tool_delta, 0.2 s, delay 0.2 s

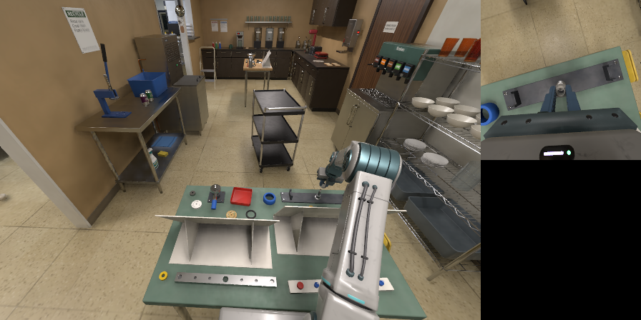R 430 674 682, 7 94 35, 97 1 -23, 19. Base. Camera 795, 0 61 80, 100 0 0

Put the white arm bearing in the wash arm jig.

R495497525500500500481 B500500500
